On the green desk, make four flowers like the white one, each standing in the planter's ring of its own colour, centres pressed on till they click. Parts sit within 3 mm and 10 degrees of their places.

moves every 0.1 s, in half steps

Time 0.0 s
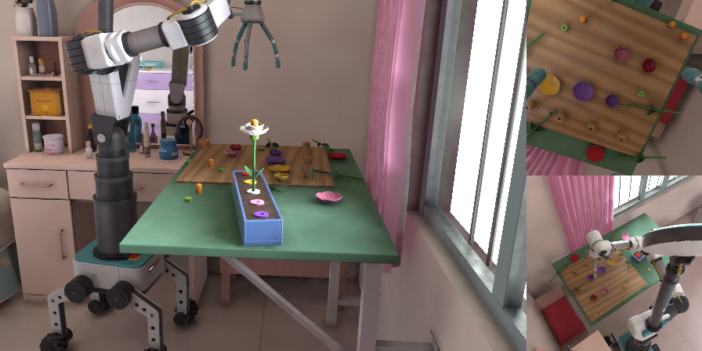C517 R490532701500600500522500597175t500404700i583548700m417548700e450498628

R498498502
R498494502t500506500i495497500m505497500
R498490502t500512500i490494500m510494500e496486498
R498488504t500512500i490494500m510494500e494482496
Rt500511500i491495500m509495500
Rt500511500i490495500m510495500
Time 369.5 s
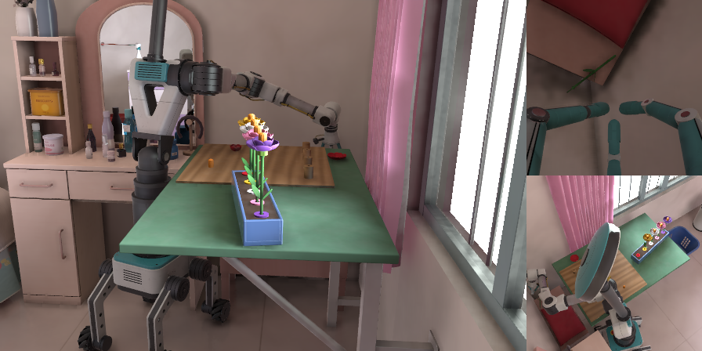C517 R581657812508597524507475597014t500486700i512507699m488507699e486558794

R498498498
R498508498e508518499
R498526498498500500500e508538505
R496548496e507560514
R496566498e507576520
R496574498e508586521
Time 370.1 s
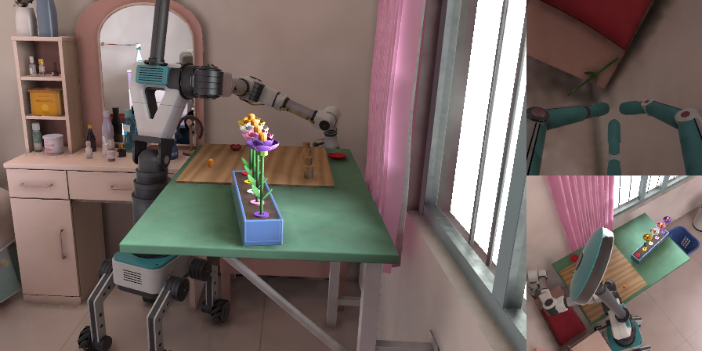C517 R581664812508597523507476597014t500486700i512507699m488507699e486565796

R498566498500500500500e508582523
R498558498e508578525
R498556498e508576525
R498554498e508576525
R498552498e508574525
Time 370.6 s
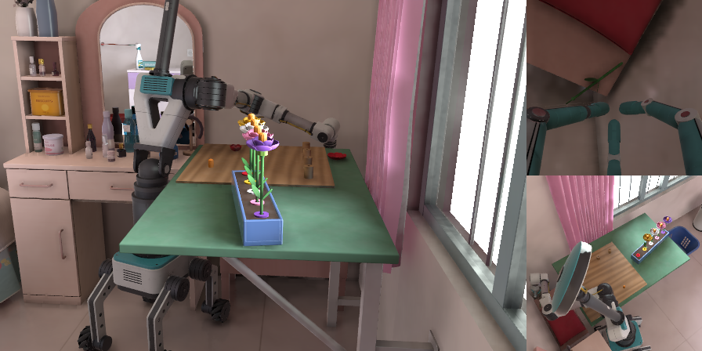C517 R581677811508597523507476597014t500486700i512507699m488507699e486579802

R498546500500500500500e508572527
R498550500e506576528
R498550500e506578528
R498546500e506576528
R500534500502500500500e506570530
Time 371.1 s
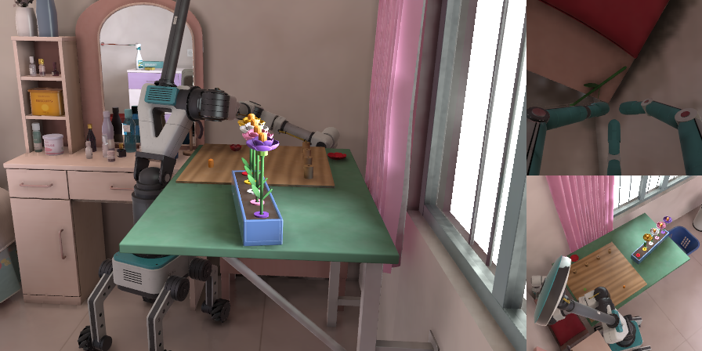C517 R581687811508597523507477597014t500486700i512507699m488507699e485593808

R500514502e506554526
R500502502e505534516
R498494502502500498500e504516506
hold
hold
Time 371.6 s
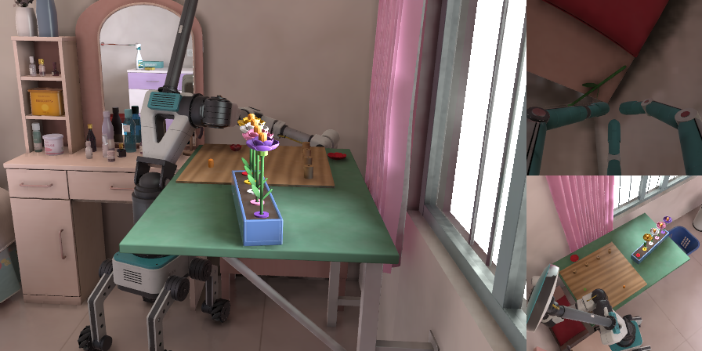C517 R581688812509597524507475597014t500486700i512507699m488507699e485599812

R498502498500500500500
hold
hold
R504510496498500502500
R514528493496498504500
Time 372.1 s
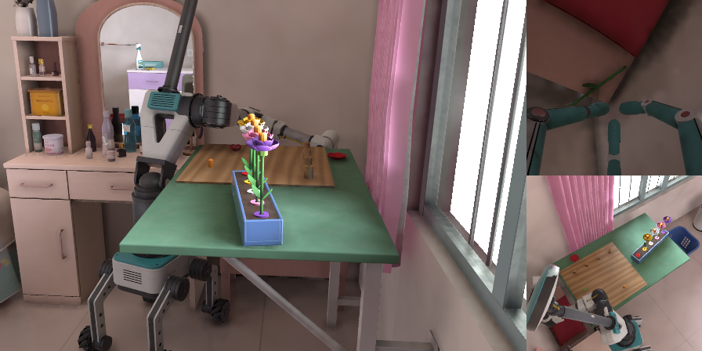C517 R581690812508597524507475597014t500486700i512507699m488507699e485599811

R527552488494498506500
R537574487492496507500
R543588485490496507500
R543596485491496509500
R541600485491496509500
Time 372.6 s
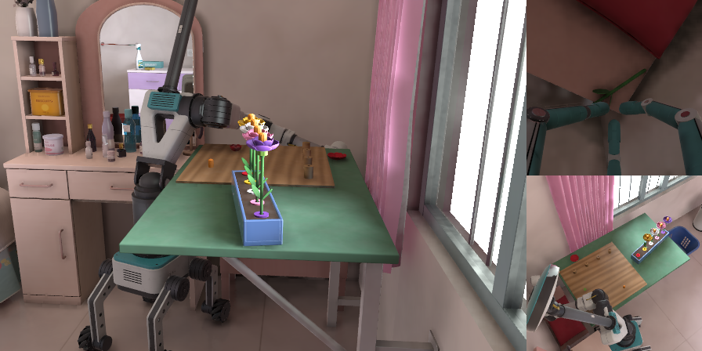C517 R588705809502598518506481598014t500486700i512507699m488507699e496606805

R539600485492498507500
R531590488494498504500
R521576490
R510552493
R504528496500500500500
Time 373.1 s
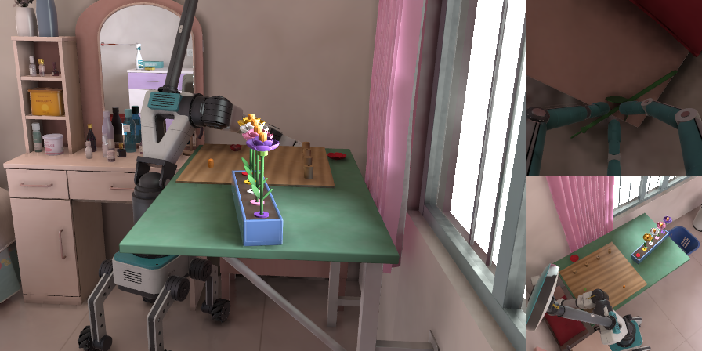C517 R593721807499599515505485599014t500486700i512507699m488507699e506615795

hold
hold
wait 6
R500496500
hold
hold
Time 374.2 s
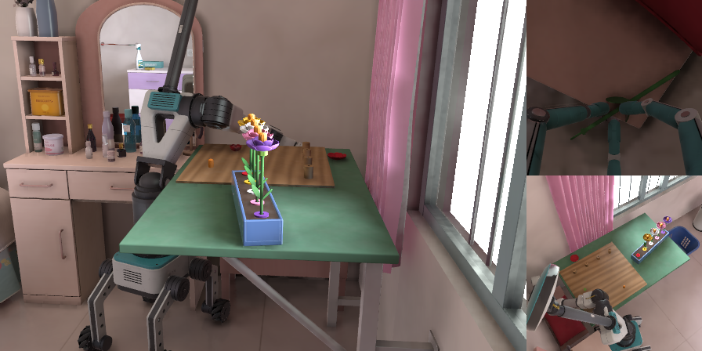C517 R594722807499599515505485599014t500486700i512507699m488507699e507616794

R498496498
hold
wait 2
R498496498e518482497
Re528458500
Re538438499
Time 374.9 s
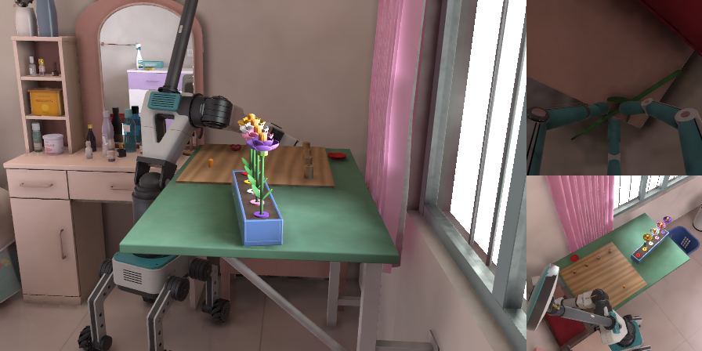C517 R594722807499599515505485599014t500486700i512507699m488507699e508614794

Re544432495
Re547432488
Re549436484
hold
Re527478486
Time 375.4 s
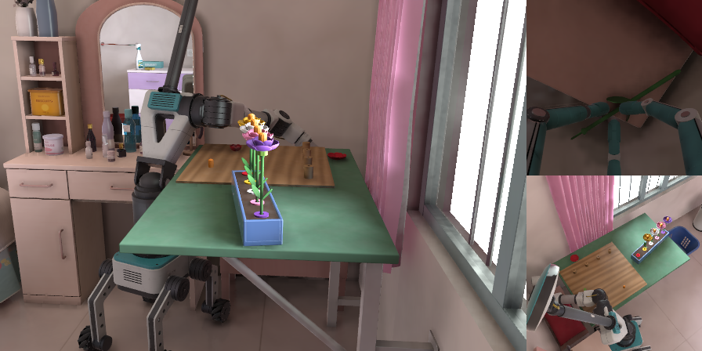C517 R594722807499599515505485599014t500486700i512507699m488507699e515600794

hold
hold
R498496500
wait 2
R496508500
R496520502498500502500e505544482
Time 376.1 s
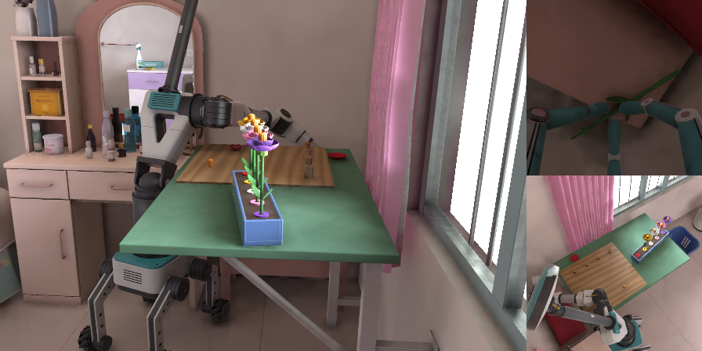C517 R594722807499599515505485599014t500486700i512507699m488507699e517598794

R496534506e502564476
R496540506498500502500e506568469
R494538506e508560469
R494532504e510548469
R496522502500500500500e510536475
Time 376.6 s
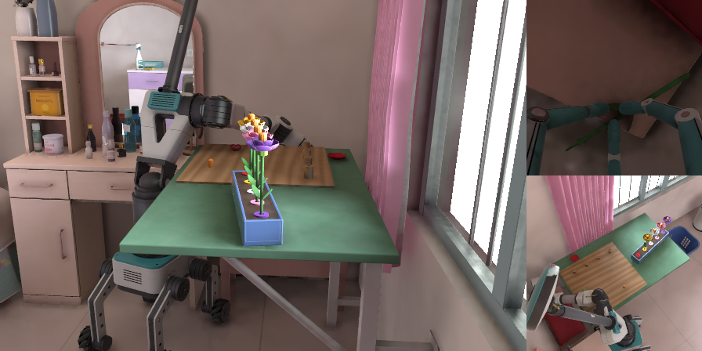C517 R593729808497599514505486599014t500486700i512507699m488507699e517607790

hold
hold
hold
hold
hold
R496502500
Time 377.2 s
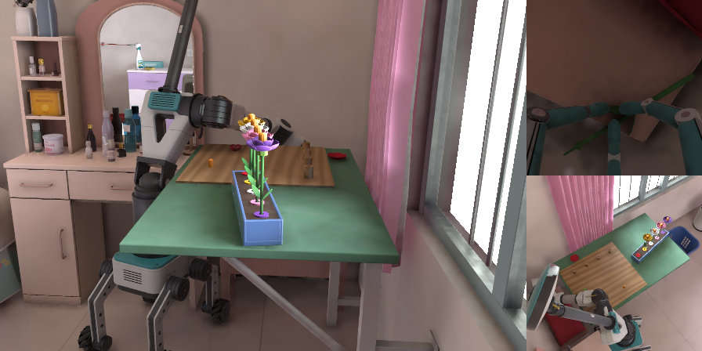C517 R593731809497599514506486599014t500486700i512507699m488507699e517608789

R496510500500500502500
R496514500
R498516500
R496512500500500502500
R498508500
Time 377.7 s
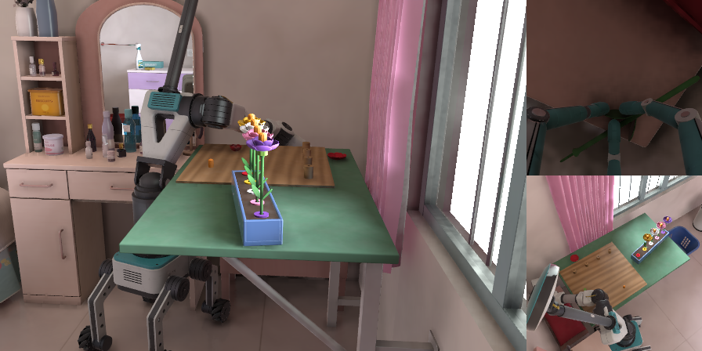C517 R593735809496599514506487599014t500486700i512507699m488507699e518611787

hold
hold
hold
R496496498t500503500i498499500m502499500
Rt500505500i496498500m504498500
Rt500505500
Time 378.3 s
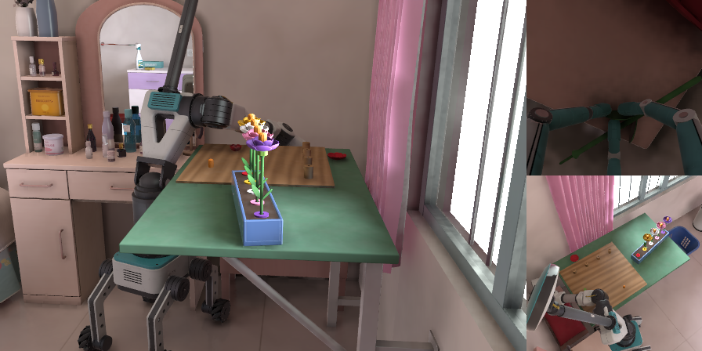C517 R593735809496599514506486599008t500490700i509506699m491505699e519612786

Rt500505500i496498500m504498500
Rt500505500i496497500m504498500
Rt500505500i496497500m504497500
Rt500500499i496497500m500500499
Rt500504498i496498498m505497498
